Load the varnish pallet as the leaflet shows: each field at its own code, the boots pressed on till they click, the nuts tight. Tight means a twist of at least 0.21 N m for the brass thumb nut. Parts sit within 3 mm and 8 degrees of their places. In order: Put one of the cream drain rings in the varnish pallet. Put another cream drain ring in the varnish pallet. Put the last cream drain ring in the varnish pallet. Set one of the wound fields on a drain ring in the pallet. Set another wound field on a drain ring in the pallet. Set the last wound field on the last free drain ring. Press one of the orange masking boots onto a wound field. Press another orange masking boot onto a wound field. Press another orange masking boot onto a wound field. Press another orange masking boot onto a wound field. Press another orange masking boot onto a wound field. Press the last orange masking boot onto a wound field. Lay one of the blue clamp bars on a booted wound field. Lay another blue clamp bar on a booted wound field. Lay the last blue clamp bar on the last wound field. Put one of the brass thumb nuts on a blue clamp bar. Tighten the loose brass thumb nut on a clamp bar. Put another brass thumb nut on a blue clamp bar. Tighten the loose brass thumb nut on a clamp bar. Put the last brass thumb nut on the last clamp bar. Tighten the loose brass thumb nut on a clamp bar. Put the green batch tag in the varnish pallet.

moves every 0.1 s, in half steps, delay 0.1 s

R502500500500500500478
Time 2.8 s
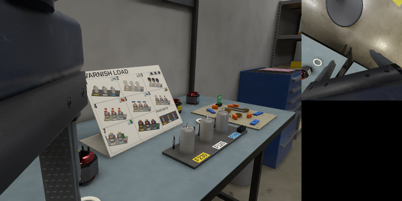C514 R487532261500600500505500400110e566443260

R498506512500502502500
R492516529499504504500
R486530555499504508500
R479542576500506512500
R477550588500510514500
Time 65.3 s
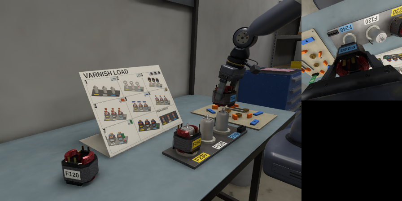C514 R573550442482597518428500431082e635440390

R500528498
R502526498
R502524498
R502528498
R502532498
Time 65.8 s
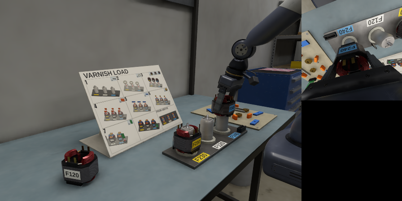C514 R573560441482597518428500431082e627440396

R502534500
R502536500
R500530500
R500526500
R500518500502500500500
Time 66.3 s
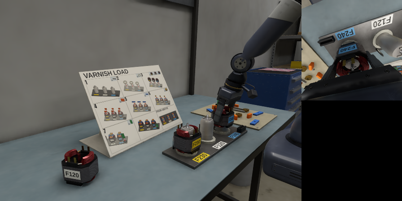C514 R573572441482597518428499431082e617442404

R500512500
hold
hold
hold
R500502502500500500514
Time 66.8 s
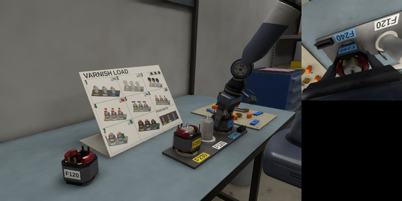C514 R573576441482596519428500431082e613443407

hold
hold
hold
R504498499
R502486498
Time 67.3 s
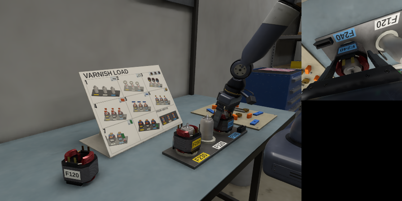C514 R573576442482596519428500431096e612443408

R502468500
R500442500
R502420500
R502414498
R502424498
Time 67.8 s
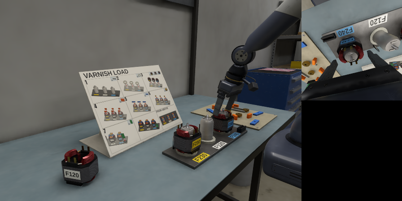C514 R573562441482596519428500431096e624440398

R500446500
R500468502498500500500
R500484502
hold
hold
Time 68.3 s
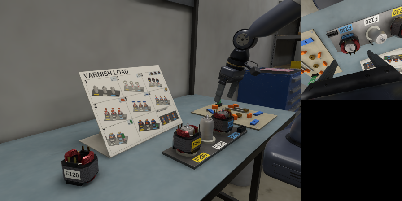C514 R573551441482597518428500431096e634440390

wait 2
R500498500 B500504500
B499517500
B498532500
R497500495 B498543499
B498544499
B498538500
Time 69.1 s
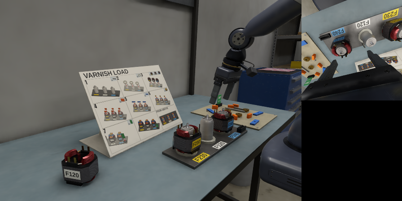C514 R565551432482597518428500431096e626440381

B498525500
hold
hold
hold
hold
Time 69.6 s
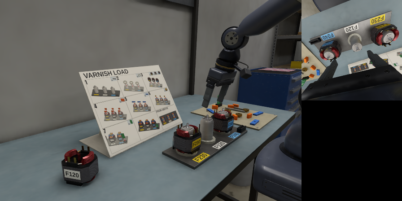C514 R558551424482597519428500431096e619440373

hold
hold
hold
R481502489498506500503
R459506478498512498500
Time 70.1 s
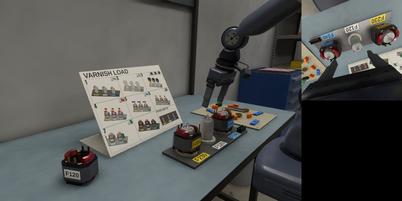C514 R557551424482597518427500431096e619440373

R432508466497518495500
R414510453495524495500
R405512448494526497500
R405512448492528497500
R406512450492528497500
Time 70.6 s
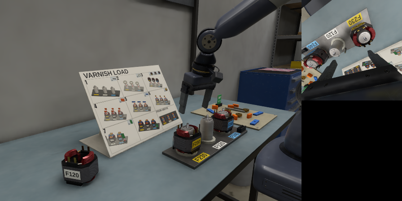C514 R535554412490598518415501448099e604441380

R407512448492526499500
R407512448492526499500
R407510448492526499500
R407510448492526499500
R405512448492526499500
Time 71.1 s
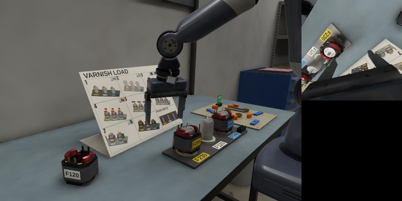C514 R509557398496599513404500471099e581447381

R404512450492526499500
R406510450494526501500
R407510448494528501500
R407510448492528501500
R406510450492526501500
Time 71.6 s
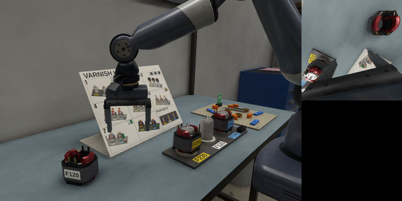C514 R485560385500600508400501495099e559460377

R407510448492526503500
R407512448493526503500
R414510453493524503500
R436506466494516501500
R462502480496510501500
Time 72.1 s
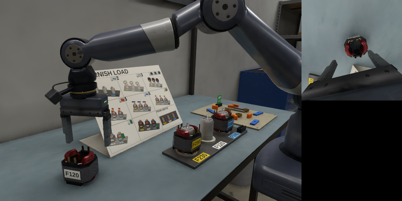C514 R457564370501600501402501521099e540481372

R481500489
R493498495500502502500
R498498498
hold
hold
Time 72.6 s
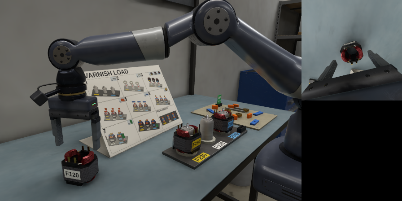C514 R453564367501600500403501524099e536488371

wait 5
R504496501
hold
hold
hold
R502512500
R502526500500502500500
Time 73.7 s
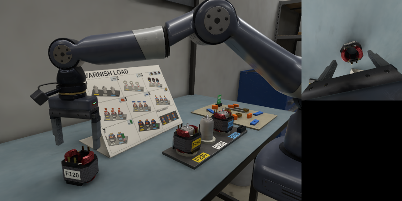C514 R453564368501600500403501524099e536487371

R504544503
R504552503500502502500
R504550503
R504540501
R502528500
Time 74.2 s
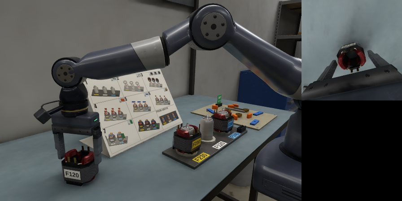C514 R453576368500600500403500526099e534491371

R502518500
R502508500
hold
R504498501
R504498501500500500471
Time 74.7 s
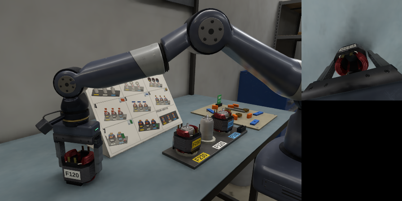C514 R453580368500600500403500526099e533493371

hold
hold
hold
hold
hold
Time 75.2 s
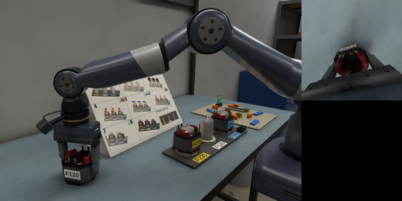C514 R453580368500600500403500526082e533493371

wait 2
R504476501500498500500
R506450501500496500500
R517414509500488502500
R534388517500480502500
R556394528500476502500
R573418537500474500500
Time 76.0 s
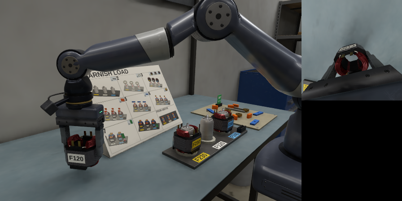C514 R457567370500600500401500517082e539483372

R586444545500474500500
R592456548500474500500
R596468550500474500500
R596474550500474500500
R596478550502476500500
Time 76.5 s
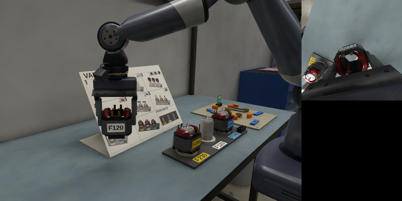C514 R480554382499600499400499492082e558461378

R598478551502476500500
R598478549500476498500
R598478551500476498500
R598478551500476500500
R596480548500476500500
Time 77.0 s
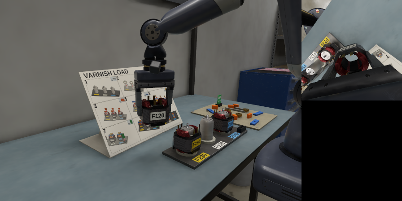C514 R506550396500600500405500468082e578448382

R598480549500476500500
R596480550500476500500
R597480553500476500500
R597482553500476500500
R594490550502474498500
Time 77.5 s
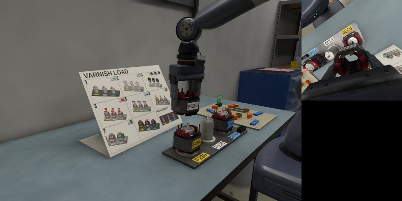C514 R532547409499600499415499447082e599442382

R586496545502476498500
R562502533500482500500
R532506519500490500500
R513504510
R508498503500498498500
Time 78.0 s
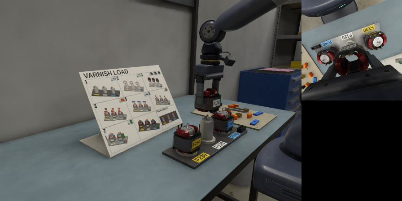C514 R551548419499600500427499432082e608440380

R504494501500498500500
hold
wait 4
R502492500
hold
R500494500
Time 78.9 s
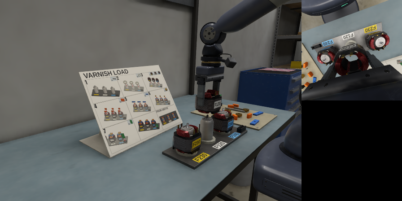C514 R552549420499600500427499431082e608440381

hold
hold
R502490500
R502492500
R504504501
R504520501500498498500
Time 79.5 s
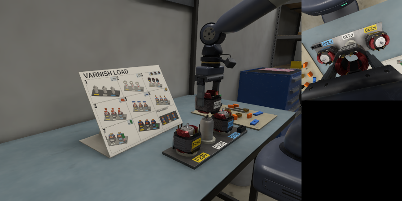C514 R552550420499600500427499431082e608440381

R504526501
R502528500
R502526498
R502524498
R502526500
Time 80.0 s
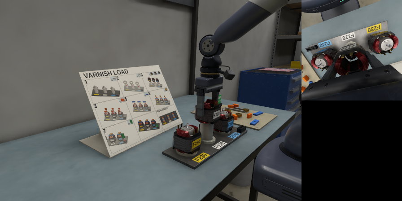C514 R552559420500600500428500431082e602441385

R502532500
R502534500
R502534500
R502530500
R502526500
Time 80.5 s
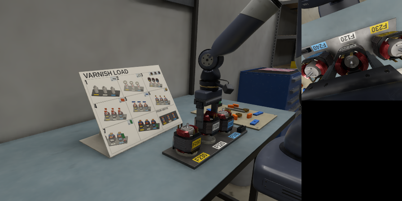C514 R552571420500600500428500431082e594444390

R502516500
R502510500
hold
hold
R500504500500500500514
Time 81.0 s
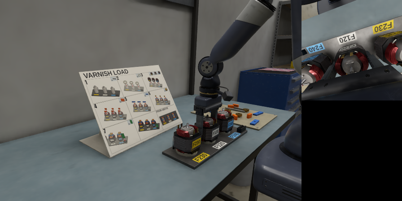C514 R552575420500600500428500431082e590446393

hold
hold
hold
R504496499
R502478498
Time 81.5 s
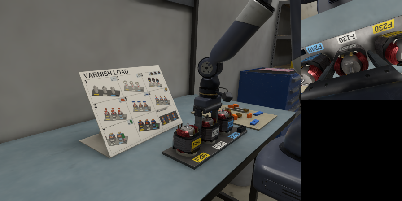C514 R552576420500600500428500430096e589446394

R502454500
R503424505500502500500
R512408512500506500500
R535426535500516500500
R556456563498524500460
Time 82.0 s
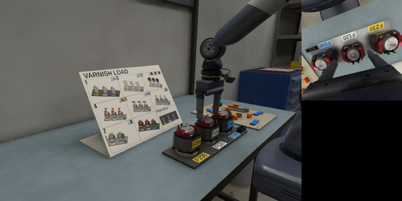C514 R554559422500600501426500433096e601442386

R567482579498526500460
R571498581500526498460
R573508581500524498460
R573512583500524498460
R573514583502524498460
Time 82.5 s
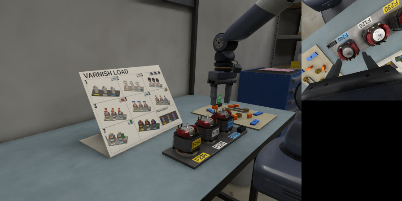C514 R572556443499600499412499453061e607441389

R575516584502524498468
R573516581500524498500
R571520581500524498500
R571528581502524500500
R568536577502524500500
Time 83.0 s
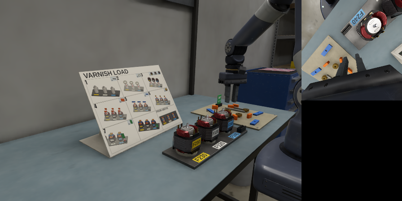C514 R592560465500600499404500474025e608445403

R561552567500524498500
R550564556500522498500
R531554535502516498500
R512538514502510498500
R504522503
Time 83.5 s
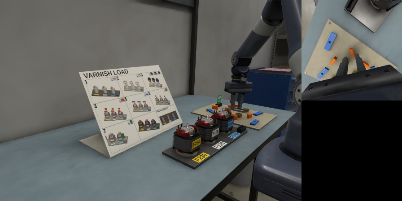C514 R604573480500600500400500492025e610453421

R502512500
hold
hold
R500500498
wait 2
R497510495500498502500
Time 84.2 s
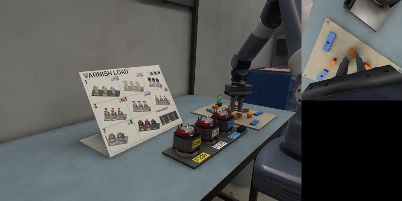C514 R604576480500600500400500493025e610454424

R493522491500496502500
R495524493500496500500
R498520498
hold
hold
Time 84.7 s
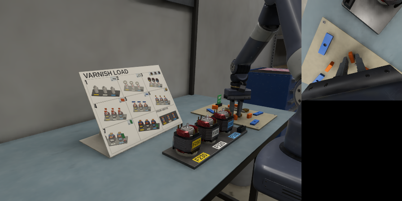C514 R603581479500600500400500491025e610456427

R500500500500500500475
hold
hold
hold
hold
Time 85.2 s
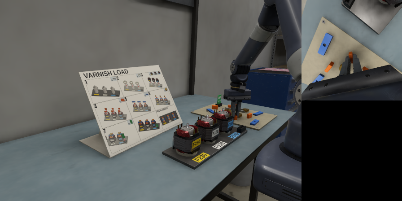C514 R603581479500600500400500491009e609456427

hold
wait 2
R493480495500504500500
R479462489500508500500
R449454472500514500500
R421458460500520500500
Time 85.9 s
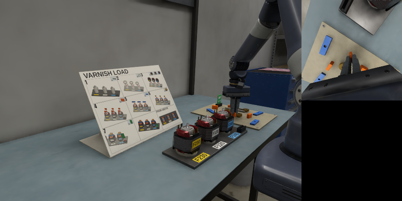C514 R600576477500600500400500495007e609454424

R408466454500522500500
R406472454500524502500
R404474452500524502500
R406476450500524502500
R409476444500524502500
